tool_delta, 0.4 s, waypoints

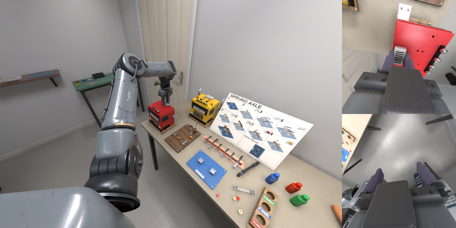R 291 49 -437, 0 100 0, 9 0 -100, 94. L -39 486 730, 0 100 1, -76 1 -65, 29. Base. Head 85 39. Camera 678, 0 63 78, 100 0 0

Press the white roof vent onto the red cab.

R500501499500500500500 L500500501500500500511 B500500500
